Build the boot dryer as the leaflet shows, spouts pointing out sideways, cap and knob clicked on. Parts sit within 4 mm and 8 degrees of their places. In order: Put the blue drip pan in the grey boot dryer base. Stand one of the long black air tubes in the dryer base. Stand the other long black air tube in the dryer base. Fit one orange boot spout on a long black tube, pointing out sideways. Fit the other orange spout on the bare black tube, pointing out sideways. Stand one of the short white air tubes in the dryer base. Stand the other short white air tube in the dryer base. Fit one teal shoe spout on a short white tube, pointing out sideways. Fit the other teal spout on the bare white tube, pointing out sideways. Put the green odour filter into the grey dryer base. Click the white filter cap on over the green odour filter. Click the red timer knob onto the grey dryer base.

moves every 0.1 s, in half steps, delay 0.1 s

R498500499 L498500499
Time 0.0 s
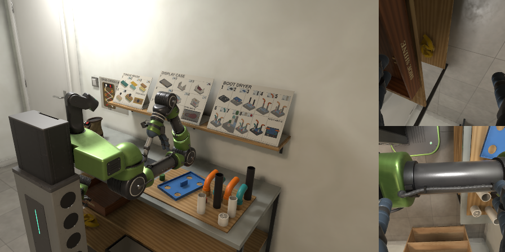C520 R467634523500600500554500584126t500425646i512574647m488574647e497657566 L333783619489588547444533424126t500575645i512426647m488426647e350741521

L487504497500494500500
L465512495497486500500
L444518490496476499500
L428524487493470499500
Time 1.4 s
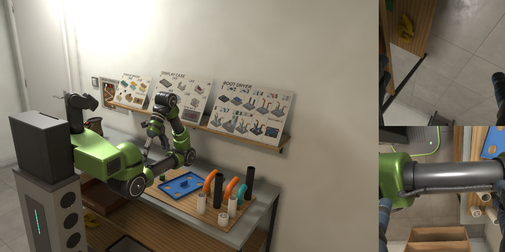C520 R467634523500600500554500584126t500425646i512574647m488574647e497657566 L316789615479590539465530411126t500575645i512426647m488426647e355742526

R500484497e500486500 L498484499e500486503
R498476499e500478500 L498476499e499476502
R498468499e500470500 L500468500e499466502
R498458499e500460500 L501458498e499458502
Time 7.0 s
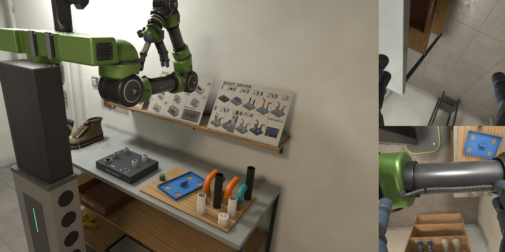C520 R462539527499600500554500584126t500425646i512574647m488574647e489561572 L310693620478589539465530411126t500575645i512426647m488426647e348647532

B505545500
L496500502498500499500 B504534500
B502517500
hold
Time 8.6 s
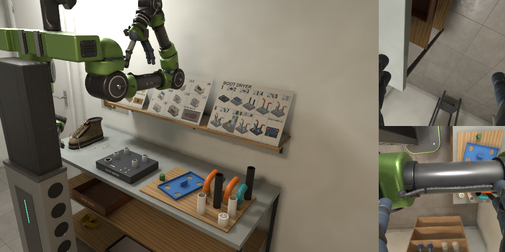C520 R450539538500600500554500584126t500425646i512574647m488574647e479561581 L298693630479590538465529411126t500575645i512426647m488426647e337647541

R497494500465500523500t500511500i500489500m500489500
R502490501445500538500t500512500i500488500m500488500
R509486505435500547500t500511500i500489500m500489500
R512484510427500554500t500510499i500490499m500490499
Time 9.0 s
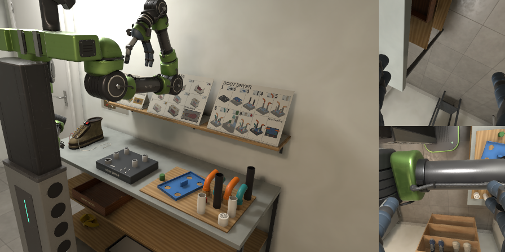C520 R449537538483595475551530580108t500437646i512562647m488562647e478574580 L297694630479590538465529411126t500575645i512426647m488426647e337647541

R516482518423500555500t500511500i500489500m500489500
R519480527420498556500t500511500i500489500m500489500
R523480535420498556500t500512500i500488500m500488500
R531484544420498556500t500511500i500489500m500489500
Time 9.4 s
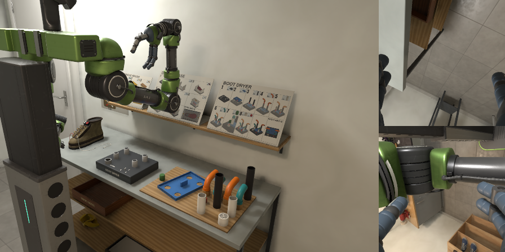C520 R452534541457565438534576556083t500449646i512549647m488549647e474595574 L297693630479590538465529411126t500575645i512426647m488426647e337647541

R536490551421500554500t500511500i500489500m500489500
R542496559421498554500t500511500i500488500m500488500
R546502567421498554500t500512500i500488500m500488500
R551512573420498556500t500512500i500488500m500488500
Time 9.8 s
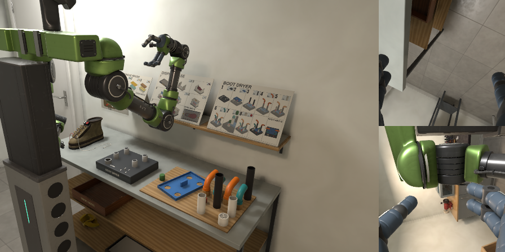C520 R458531550445516418505599515056t500463646i512536647m488536647e466615564 L297693630479590538465529411126t500575645i512426647m488426647e337647541

R554522579420498556500t500512500i500488500m500488500
R557534584418498554500t500513500i500488500m500488500
R558544587418498554500t500511497i500492498m500492498
R558558590418498554500t500503500i500497500m500497500
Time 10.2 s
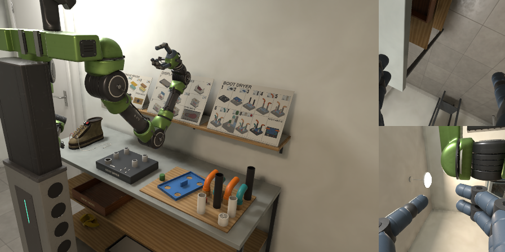C520 R469535566451454426471589464026t500479645i512522646m488522646e456632550 L297693630479590538465529411126t500575645i512426647m488426647e337647541

R558570590420498556500t500509497i500493498m500493498
R558584590420498556500t500520492i500484495m500484495
R556594589421498554500t500503499i500497499m500497499
R552606585420496553500t500494503i500503502m500503502
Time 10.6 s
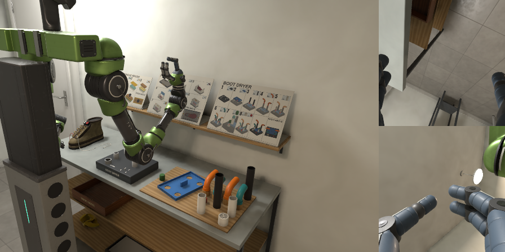C520 R479548582473414456450551431007t500489641i512513644m488513644e444643533 L297693630479590538465529411126t500575645i512426647m488426647e337647541

R550614581418496554500
R544624576418496554500
R539630572418496554500
R533638567418496554500t500499500i500501500m500501500
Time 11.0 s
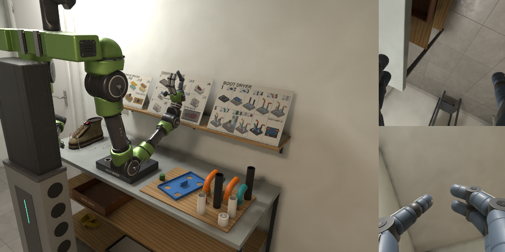C520 R486565595499400495443505418023t500480646i512519647m488519647e431649515 L297693630479590538465529411126t500575645i512426647m488426647e337647541

R528642563417496553500
R521644559415498549500
R514646558413502542500
R507644558410506527500
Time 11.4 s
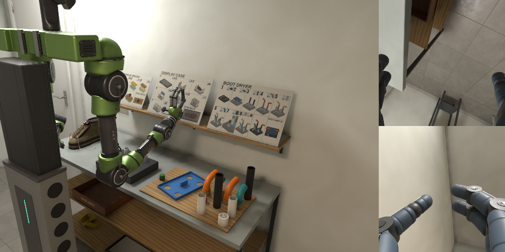C520 R491589607526413541451452428024t500479646i512520647m488520647e422650501 L297693630479590538465529411126t500575645i512426647m488426647e337647541

R501642555406510513500
R499640551405510499500
R500638547402508489500
R504640539403506485500
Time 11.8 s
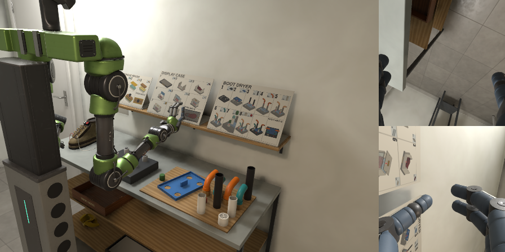C520 R492614617532446578449421466024t500479646i512520647m488520647e419649497 L297693630479590538465529411126t500575645i512426647m488426647e337647541

R509642533403502482500
R514648524404500480500
R518652515403498482500
R525654505402496483500
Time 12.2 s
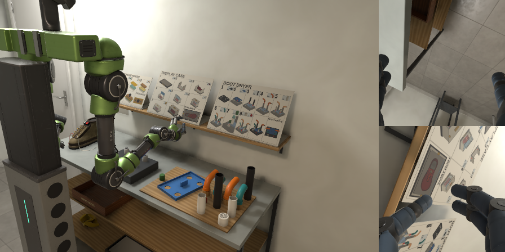C520 R494642622528497596439423516024t500479646i512520647m488520647e421650500 L297693630479590538465529411126t500575645i512426647m488426647e337647541

R525654495402494486500
R527654483403490492500
R527654473402490496500
R526650462402488502500
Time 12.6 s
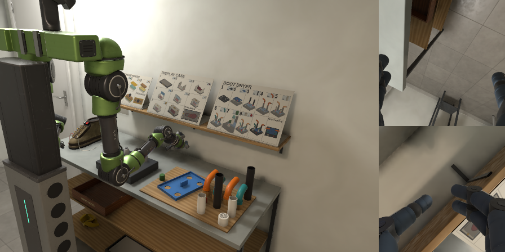C520 R498666621525541588433442546024t500479646i512520647m488520647e427650508 L297693630479590538465529411126t500575645i512426647m488426647e337647541

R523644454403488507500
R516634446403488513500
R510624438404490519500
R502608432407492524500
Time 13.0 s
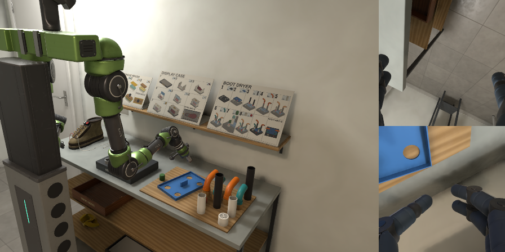C520 R501691612516582554432470566024t500479646i512520647m488520647e434648520 L297693630479590538465529411126t500575645i512426647m488426647e337647541

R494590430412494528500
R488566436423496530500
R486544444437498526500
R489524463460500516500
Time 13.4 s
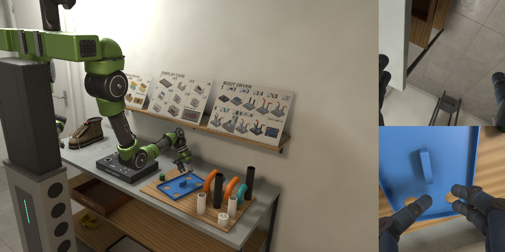C520 R500704600501599512432492573024t500479646i512520647m488520647e442643533 L297693630479590538465529411126t500575645i512426647m488426647e337647541

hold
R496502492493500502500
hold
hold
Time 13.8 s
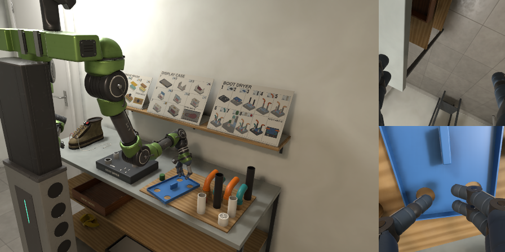C520 R499706597498600503433496574024t500479646i512520647m488520647e443642535 L297693630479590538465529411126t500575645i512426647m488426647e337647541

hold
R472494487500498500500
R442492473500496500500
R421496458
R423504454502496501500
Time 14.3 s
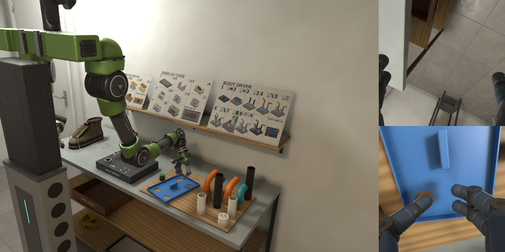C520 R492705594498600503431496573024t500479646i512520647m488520647e439645530 L297693630479590538465529411126t500575645i512426647m488426647e337647541

R446506465
hold
hold
hold
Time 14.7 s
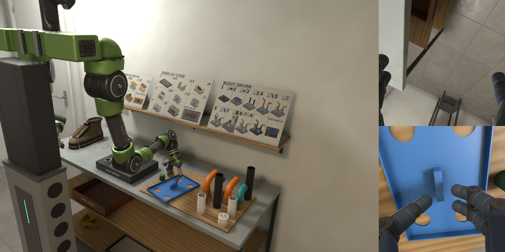C520 R485706590497600503431496572024t500479646i512520647m488520647e435647525 L297693630479590538465529411126t500575645i512426647m488426647e337647541

hold
hold
hold
hold
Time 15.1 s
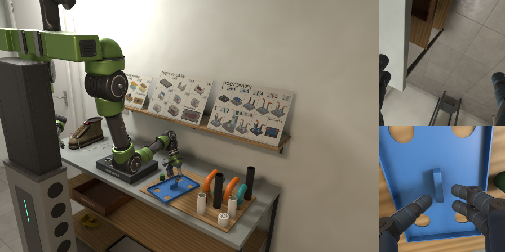C520 R485706590497600503431495572024t500479646i512520647m488520647e435647525 L297693630479590538465529411126t500575645i512426647m488426647e337647541

R498498496
hold
hold
R500498497
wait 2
R500514497498500499500
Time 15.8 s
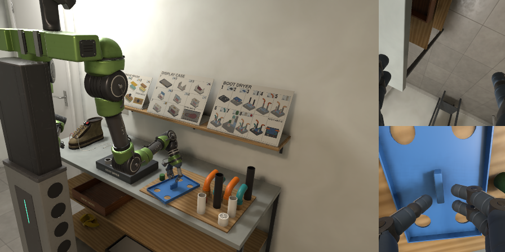C520 R485706590497600503431495572024t500479646i512520647m488520647e435647524 L297693630479590538465529411126t500575645i512426647m488426647e337647541

R501530496
R501542496
R501546496
R500546497
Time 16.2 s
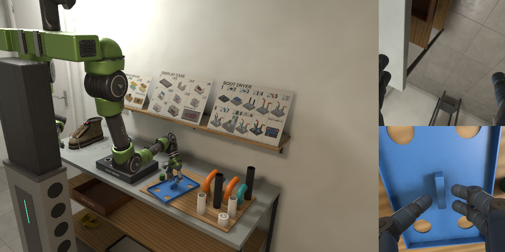C520 R486712590497600502431496572024t500479646i512520647m488520647e435647525 L297693630479590538465529411126t500575645i512426647m488426647e337647541

R500542497
R498530499
hold
hold
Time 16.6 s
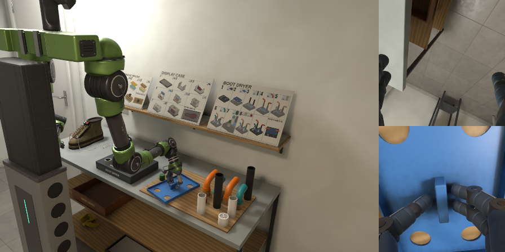C520 R486717590497600503431496572024t500479646i512520647m488520647e435647525 L297693630479590538465529411126t500575645i512426647m488426647e337647541

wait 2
Rt500505500i500495500m500495500
hold
Rt500505500i500495500m500495500
Rt500505500i500495500m500495500
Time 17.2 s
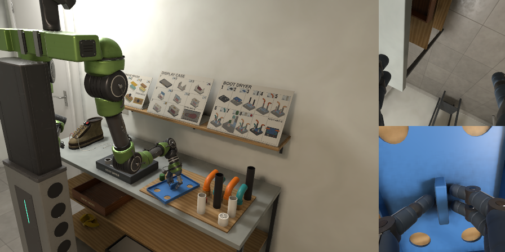C520 R486717590497600503431496572016t500484646i512516647m488516647e435647525 L297693630479590538465529411126t500575645i512426647m488426647e337647541

Rt500505500i500495500m500495500
Rt500505500i500495500m500495500
Rt500501500i500499500m500497500
Rt500514493i500488495m500488495
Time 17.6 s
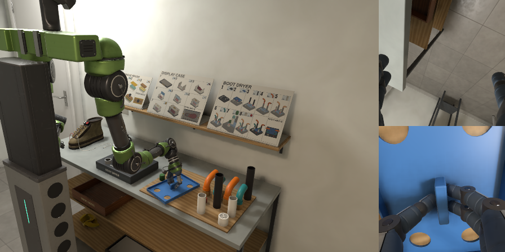C520 R486717590497600503431496572009t500486646i512513647m488513647e435647525 L297693630479590538465529411126t500575645i512426647m488426647e337647541

Rt500528483i500477488m500478488
Rt500537473i500469482m500470482
R498484499t500535475
R497458500500498500500m500470483
R484426513500486500500
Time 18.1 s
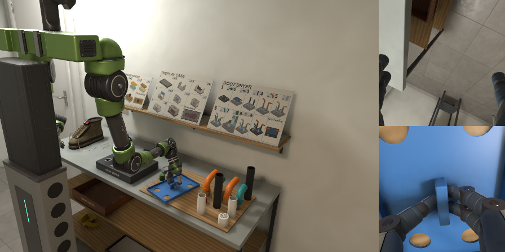C520 R485716589497600503431496572005t500490644i512512646m488512646e435647525 L297693630479590538465529411126t500575645i512426647m488426647e337647541

R463400532500468500500t500534477
R435392556500448500500
R410398576500430500500
R392416592500416503500
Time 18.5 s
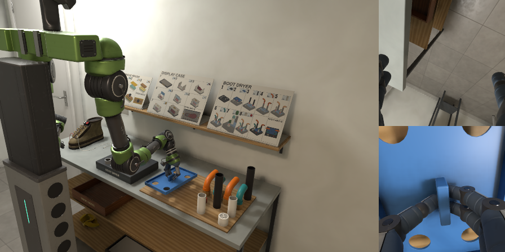C520 R477700597497600502415496553005t500490644i512512646m488512646e432647525 L297693630479590538465529411126t500575645i512426647m488426647e337647541

R381432602500410503500
R378448606500406503500
R374458608500408503500
R372468610500408503500
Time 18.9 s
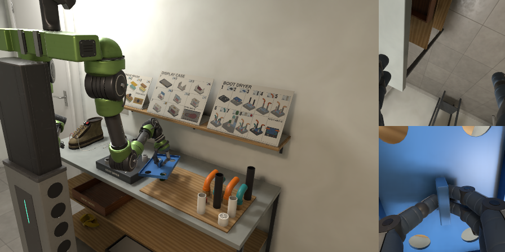C520 R457690614495600499400495504005t500490644i512512646m488512646e429646531 L297694630479590538465529411126t500575645i512426647m488426647e337647541

R369476610500412503500
R369482610500414503500
R368488611502416504500
R368494611502418504500
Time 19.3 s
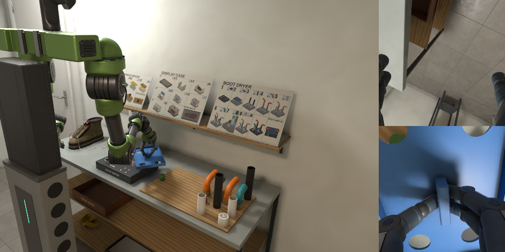C520 R438687630495600496408494461005t500490644i512512646m488512646e424642542 L297694630479590538465529411126t500575645i512426647m488426647e337647541

R369502610503422503500
R381510599503432503500
R401518579502446501500
R431518555500462503500
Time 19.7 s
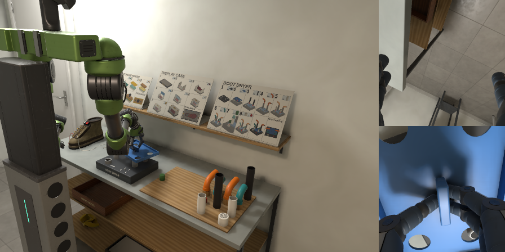C520 R417688648497600494433493426005t500490644i512512646m488512646e418635554 L297694630479590538465529411126t500575645i512426647m488426647e337647541

R461512528t500533478i500469482m500469482
R487506510
hold
hold
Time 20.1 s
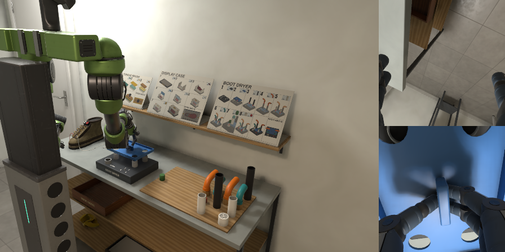C520 R411690654497600494443493418005t500490644i512512646m488511646e416633557 L297694630479590538465529411126t500575645i512426647m488426647e337647541

hold
hold
hold
hold
R503498497
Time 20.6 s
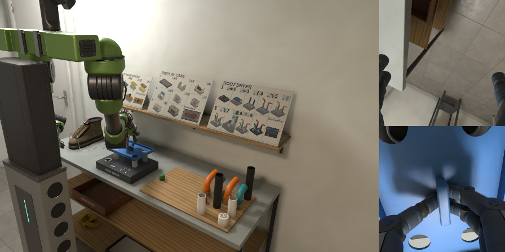C520 R411690654496600494443493418005t500490644i512512646m488511646e416633557 L297694630479590538465529411126t500575645i512426647m488426647e337647541

hold
hold
hold
R498512499500498503500
R498528499499498504500
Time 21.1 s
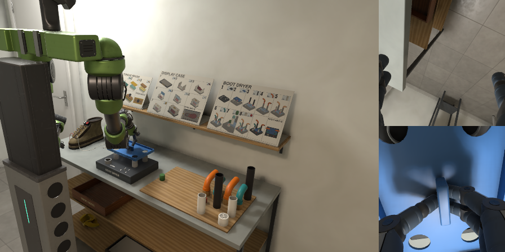C520 R411691654496600494444492418005t500490644i512512646m488511646e416633557 L297694630479590538465529411126t500575645i512426647m488426647e337647541

R498536499
R500532497
R500524497
R500522497
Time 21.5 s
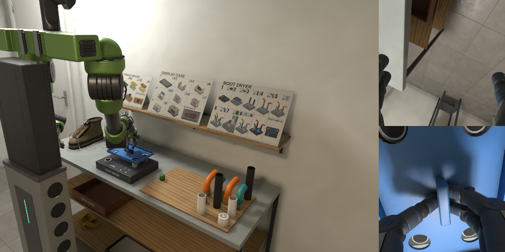C520 R411697654494600493444491418005t500490644i512512646m488511646e416633557 L297694630479590538465529411126t500575645i512426647m488426647e337647541

R501522498
R500524497
R501528498
R500532497
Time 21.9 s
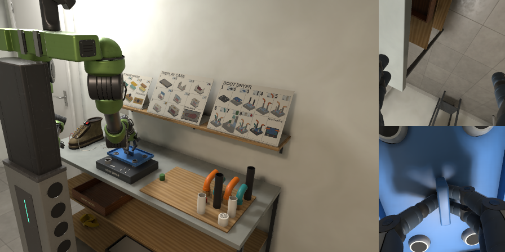C520 R411702654494600493444491418005t500490644i512512646m488511646e416632558 L297694630479590538465529411126t500575645i512426647m488426647e337647541

R501536498
R500534497
R500524497
hold
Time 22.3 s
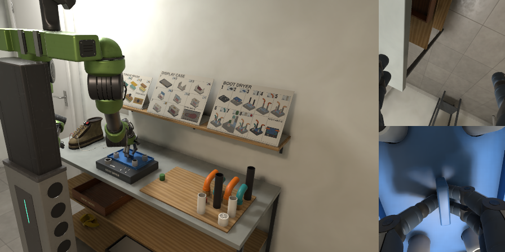C520 R411707654494600493444491418005t500490644i512512646m488512646e416631559 L297694630479590538465529411126t500575645i512426647m488426647e337647541

Rt500532479i500468481m500468481
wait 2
R501504496t500518491i500483492m500483492
R500500497t500499500i500499500m500499500
Rt500498500i500501500m500501500
R503494497t500497500i500502500m500502500
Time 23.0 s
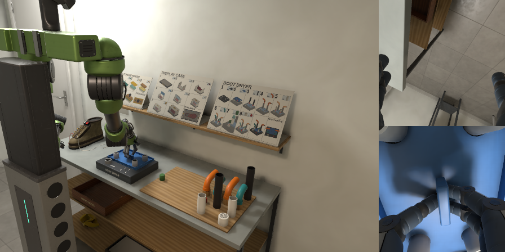C520 R410706654494600493444491418009t500488644i512513647m488513647e416631559 L297694630479590538465529411126t500575645i512426647m488426647e337647541

R507474495503500500500t500497500i500503500m500503500
R516450490t500492501i500508500m500508500
R549434473503502500500t500483501i500518499m500518499
R584432455500504500500t500481501i500519499m500519499
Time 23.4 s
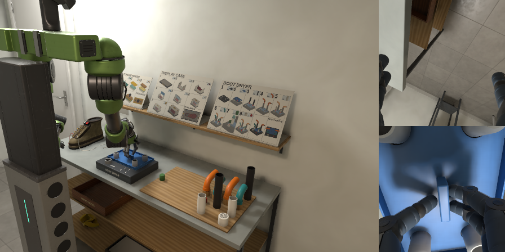C520 R412702654495600494444492418018t500483644i512518647m488518647e417634556 L297694630479590538465529411126t500575645i512426647m488426647e337647541

R618440440500506500500i500514500m500514500
R634446432500508500500t500492500i500506500
R643454429500512500500m500502500
R645458426500514500500
